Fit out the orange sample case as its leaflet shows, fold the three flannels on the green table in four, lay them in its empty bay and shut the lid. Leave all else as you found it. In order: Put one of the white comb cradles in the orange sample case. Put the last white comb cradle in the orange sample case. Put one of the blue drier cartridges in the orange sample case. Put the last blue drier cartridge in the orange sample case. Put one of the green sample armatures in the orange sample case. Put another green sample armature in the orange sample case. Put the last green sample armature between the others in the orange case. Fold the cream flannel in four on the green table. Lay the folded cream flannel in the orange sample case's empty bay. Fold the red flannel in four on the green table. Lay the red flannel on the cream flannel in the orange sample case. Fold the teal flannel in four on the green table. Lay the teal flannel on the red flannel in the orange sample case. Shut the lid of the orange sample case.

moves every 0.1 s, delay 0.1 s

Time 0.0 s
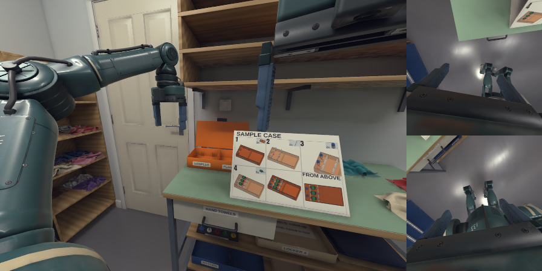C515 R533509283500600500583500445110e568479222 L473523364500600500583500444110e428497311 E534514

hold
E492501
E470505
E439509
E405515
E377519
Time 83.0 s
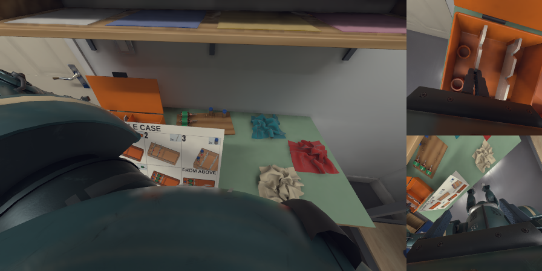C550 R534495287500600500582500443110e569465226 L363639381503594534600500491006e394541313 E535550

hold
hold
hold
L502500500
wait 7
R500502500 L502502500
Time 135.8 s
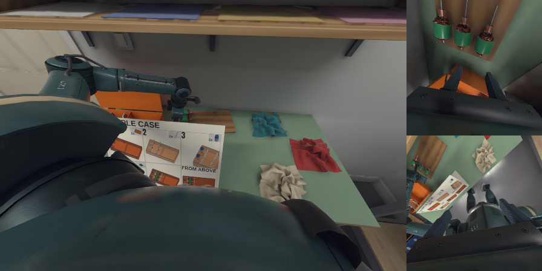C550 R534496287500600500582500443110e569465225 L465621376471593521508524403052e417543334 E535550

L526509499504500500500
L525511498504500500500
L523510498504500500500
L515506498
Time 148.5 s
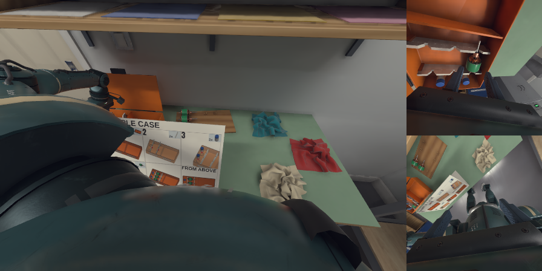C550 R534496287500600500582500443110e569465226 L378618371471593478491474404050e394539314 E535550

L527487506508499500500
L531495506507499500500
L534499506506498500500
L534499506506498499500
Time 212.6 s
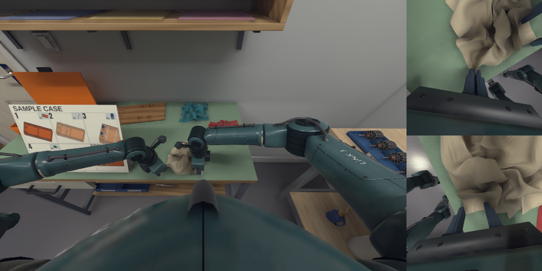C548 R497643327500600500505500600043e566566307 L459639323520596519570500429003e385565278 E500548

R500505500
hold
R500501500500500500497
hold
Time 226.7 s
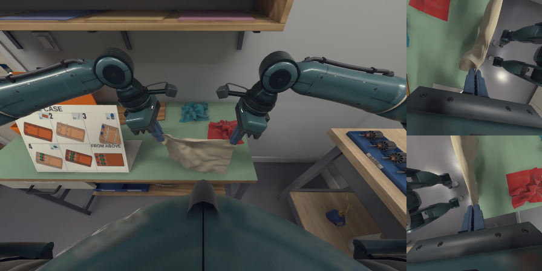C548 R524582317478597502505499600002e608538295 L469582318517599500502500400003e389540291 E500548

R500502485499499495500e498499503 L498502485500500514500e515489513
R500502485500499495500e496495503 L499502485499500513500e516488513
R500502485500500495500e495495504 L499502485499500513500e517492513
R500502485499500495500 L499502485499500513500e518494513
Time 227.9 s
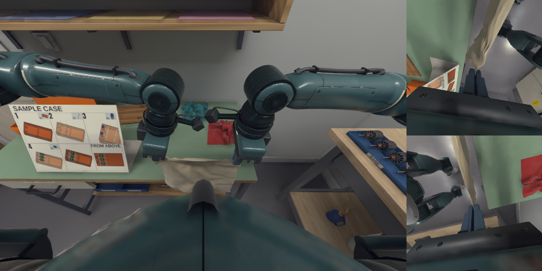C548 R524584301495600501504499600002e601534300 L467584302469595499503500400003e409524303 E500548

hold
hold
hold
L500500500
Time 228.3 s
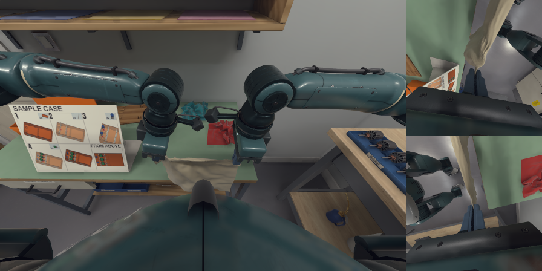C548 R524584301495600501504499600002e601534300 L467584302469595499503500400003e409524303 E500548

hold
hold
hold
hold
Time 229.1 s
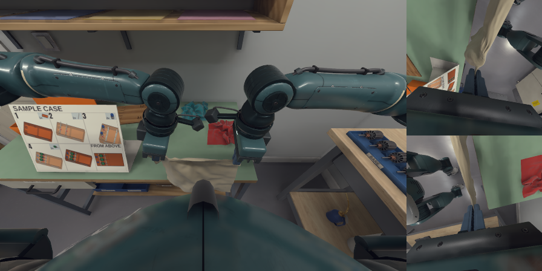C548 R524584301495600501505499600002e601534300 L467584302469595499503500400003e409524303 E500548

hold
hold
hold
hold
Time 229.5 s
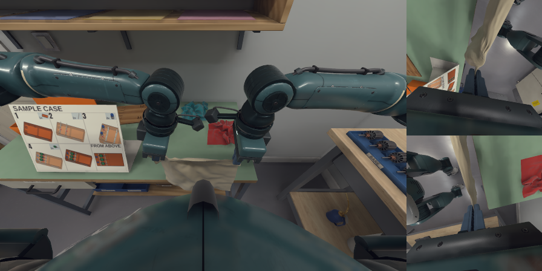C548 R524584301495600501505499600002e601534300 L467584302469595499503500400003e409524303 E500548

hold
hold
hold
hold
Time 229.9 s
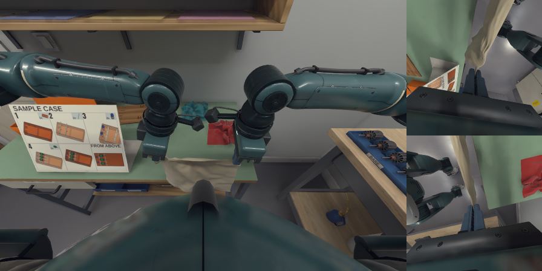C548 R524584301495600501505499600002e601534300 L467584302469595499503500400003e409524303 E500548

hold
hold
hold
hold
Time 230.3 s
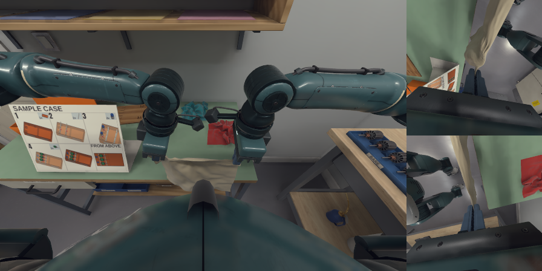C548 R524584301495600501504499600002e601534300 L467584302469595499503500400003e409524303 E500548

hold
hold
hold
hold
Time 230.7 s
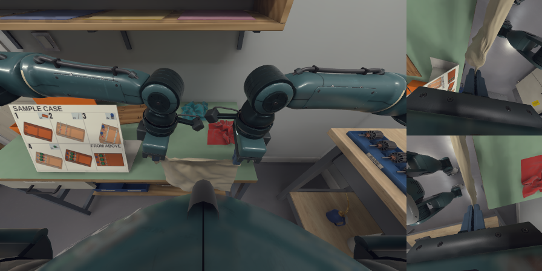C548 R524584301495600501504499600002e601534300 L467584302469595499503500400003e409524303 E500548

hold
hold
hold
hold
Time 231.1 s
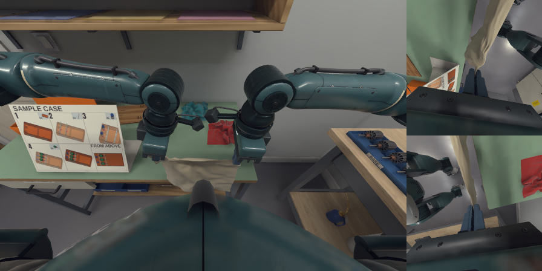C548 R524584301495600501505499600002e601534300 L467584302469595499503500400003e409524303 E500548

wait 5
R500508500 L500507500e502496500
R500515500 L500515500e502493500
R500518500 L500518500e503498501
R500518500 L500518500
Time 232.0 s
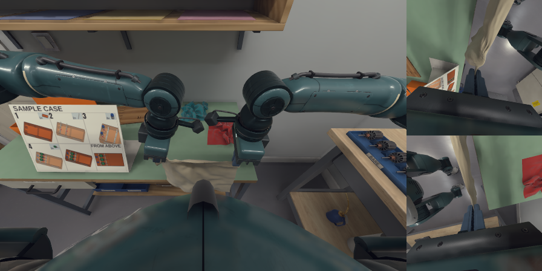C548 R524587301495600501504499600002e601535300 L467587302469595499503500400003e410523303 E500548

R500518500 L500518500
R500518500 L500518501
R500516505 L500517505
R500514510 L500515509
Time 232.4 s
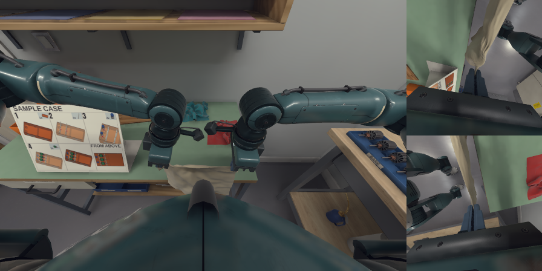C548 R524595301495600501504499600002e601540300 L467595302469595499503500400003e411527305 E500548

R500514512 L500514512
R500514512 L500514512
R500514512 L500514512
R500513512 L500513512
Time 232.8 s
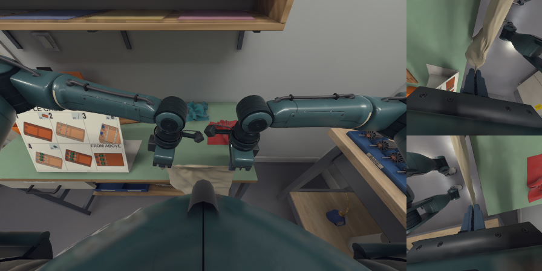C548 R524601306495600501504500600002e601543300 L467601307469595499503500400003e411530305 E500548

R500511515 L500511515
R500509518 L500509518
R500507520 L500508520
R500507520 L500508520
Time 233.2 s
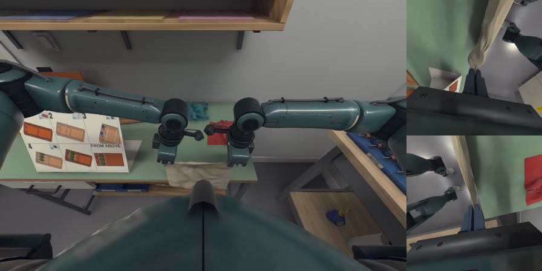C548 R524606313495600501504500600002e600545300 L467605314469595499503500400003e412533306 E500548

R500508520 L500508520
R500508520 L500508520
R500508520 L500508520
R500507520e495500503 L500508520e507501503
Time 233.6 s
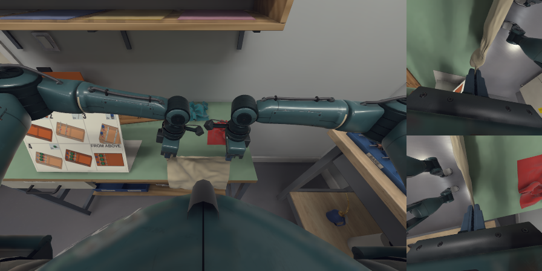C548 R524608320495600501504500600002e599547301 L467608321469595499503500400003e414534307 E500548

R500507520e495499503 L500507519500500501500e507502502
R500507520500500500500 L500507519e506508503
R500508520 L500508519
R500508520 L500508519
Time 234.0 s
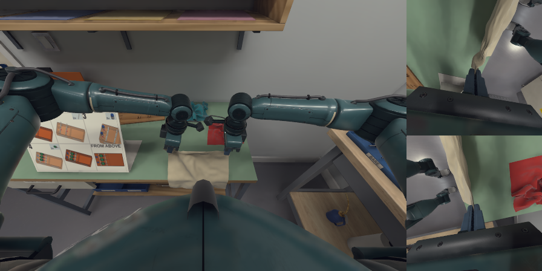C548 R524613330495600500504500600002e595548303 L467613330469595499503500400003e417538308 E500548

R500506519 L500506519500499499500
R500504518 L500505518500498498500
R500504517 L500504517500498498500
R500504517500500501500 L500503517500498498500
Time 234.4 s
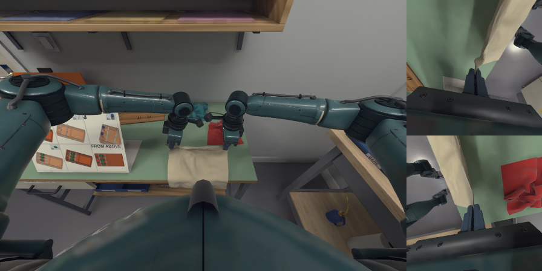C548 R524615337495600500504500600002e593549304 L467615337470595498504500400003e419540309 E500548

R500504518 L500503517501498498500
R501503517 L500504516501498498500
R500503517 L500504516500498498500
R500503517 L500504517500498498500
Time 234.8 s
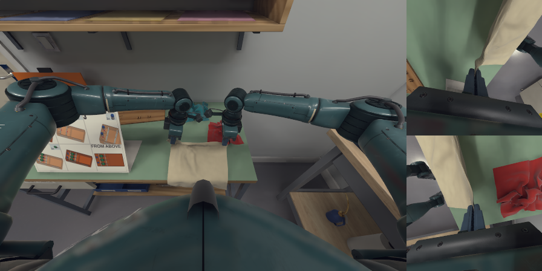C548 R524617344494600500504500600002e590550305 L467617344473596498507500400003e420541309 E500548

R500504517 L500504517500497499500
R500504517 L500504517501497499500
R500503517 L500503517501498498500
R500503517 L500504517500498498500
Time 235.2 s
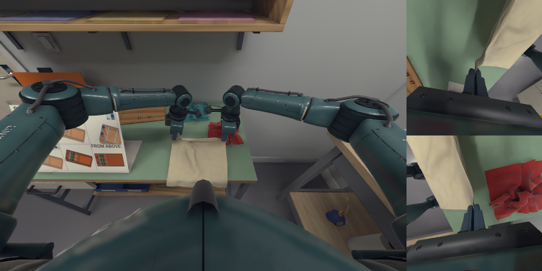C548 R524618352494600500504500600002e585551307 L467618352475597497511500401003e424544310 E500548

R500504518 L500504517500498498500
R500504517 L500504516500498498500
R500504517 L500504517501497498500
R500503516 L500504515
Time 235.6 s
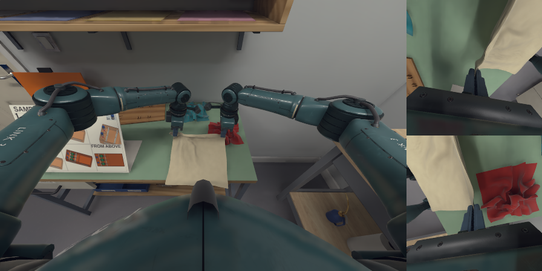C548 R524620358495600500504500600002e582552308 L467620359478597497514500401003e427546311 E500548

R500502511 L500502510500499499500
hold
hold
hold
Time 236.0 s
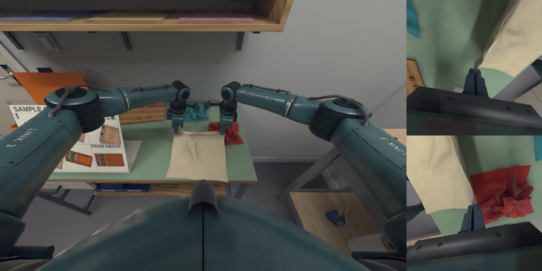C548 R524621363495600500504500600002e578553309 L467621363480598496516500401003e431547311 E500548

hold
hold
hold
R501500504 L500500502
R501500508 L500500504
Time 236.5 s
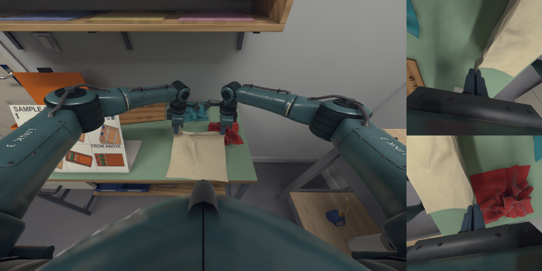C548 R524621363495600500504500600002e578553309 L467621363480598496516500401003e431547311 E500548

R500500510 L501500505
R500500510 L500500504
R500500510 L500500504
R500500510 L499500505
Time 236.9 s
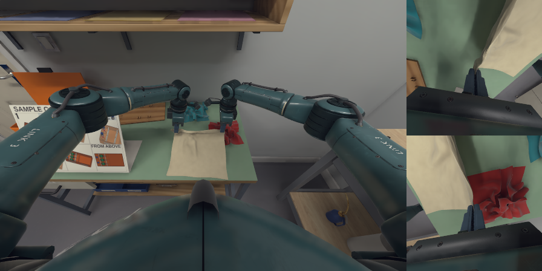C548 R525621367495600500504500600002e575553310 L467621365480598496516500401003e432547311 E500548

R500500510 L500500505
R501500508 L500501504
R500500500 L500502499
R500500492e509496499 L500502494
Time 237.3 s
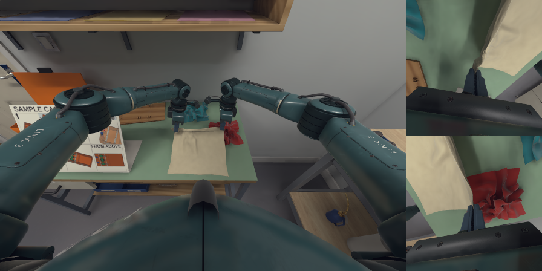C548 R525621370495600500504500600002e572553310 L467621367480598496516500401003e434548311 E500548

R501501488 L500502492e492497499
R500501487 L500502492e494496500
R500501486 L500502492
R500501486 L500502492
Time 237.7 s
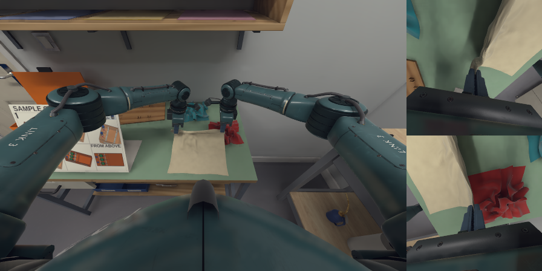C548 R524620365495600501504500600002e577552310 L467621363480598496516500401003e431547311 E500548

R500500486 L500502491
R500500486 L499502489
R500500486 L499501488
R500500486 L500500488
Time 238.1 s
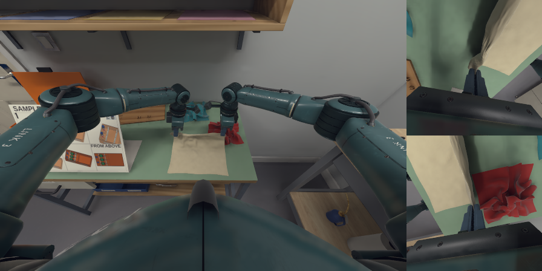C548 R524620359495600501504500600002e581552308 L467622359480598496516500401003e427546311 E500548

R500500486 L500500488
R500500486 L500501489500499500500
R501501486500500499500 L500502489501495498500
R501503486500500498500 L500503488501491497500
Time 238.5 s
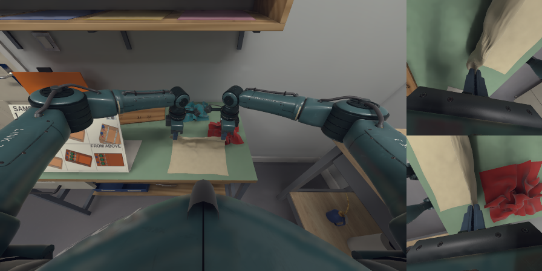C548 R524620353495600501504499600002e585552307 L467622354481598496519500402003e423546310 E500548

R500504487 L499503488501490496500
R500504487499500498500 L499503488501489496500
R501503487499500498500 L500503489502489496500
R501504487500500498500e504496499 L500503488502489496500
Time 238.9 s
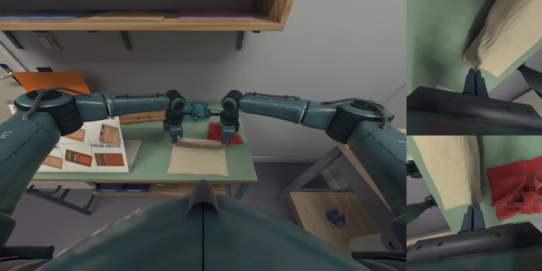C548 R524622348497600500504500600002e586552306 L467624349486599496532500405003e419547308 E500548

R501504487500500498500e502497500 L499503488501489496500
R500504487500500498500 L499504489501489496500e489499496
R501506488 L499506490501490497500
R501508490 L500506491502491497500
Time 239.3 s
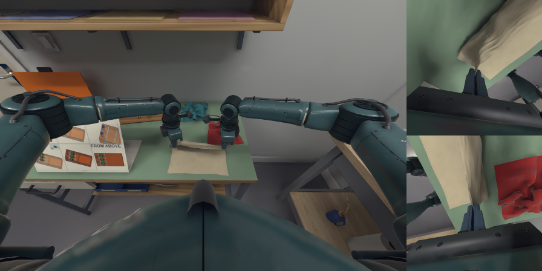C548 R525624342500600501504499600002e588552306 L467625344493600496548500412003e413547306 E500548

R501510491 L500508491502492498500
R501510491 L499508492502492498500
R501510490 L499508493502492498500
R501510490 L499508493502492498500
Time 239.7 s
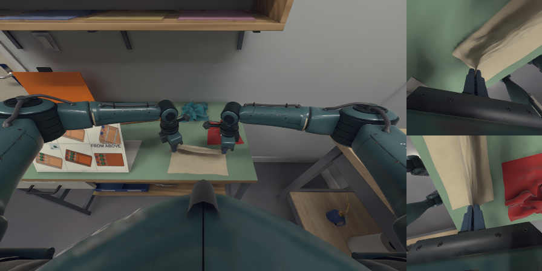C548 R525628338499600501504499600002e589554305 L468628340497600498558500418003e409549304 E500548

R501510491 L498508492502491498500
R501509492 L498508492501492498500
R502506495 L498505496501495499500
R502502498
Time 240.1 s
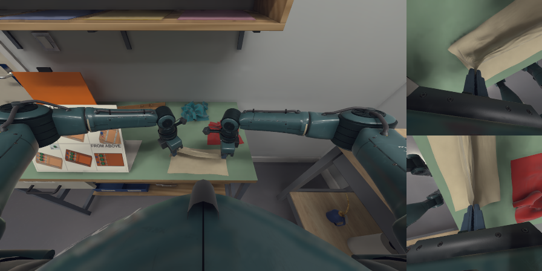C548 R524631335499600501504499600002e590556304 L468631337500600499565499424003e407551302 E500548

hold
hold
R502504497 L498503497
R502507495 L497506493
R503509494 L497509491
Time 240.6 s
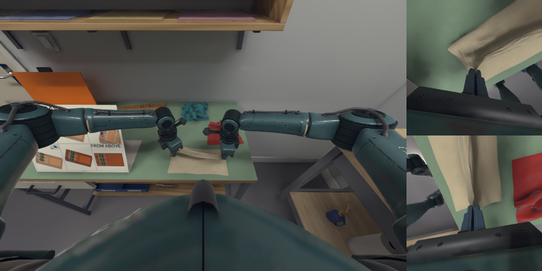C548 R524632335499600501504499600002e590556304 L468632337501600500566499425003e406551302 E500548

R503508494 L496509491
R503508494 L496508491
R503509495 L496508491
R503510495 L496509493
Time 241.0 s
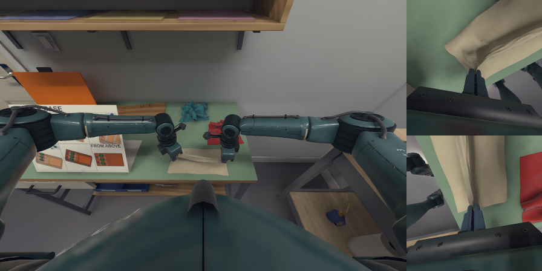C548 R525635332499600501504499600002e591558303 L467635332501600500566499425003e404553300 E500548

R503510496 L496509494
R504509496 L496509495
R504509497 L495509495
R504510496 L495509495
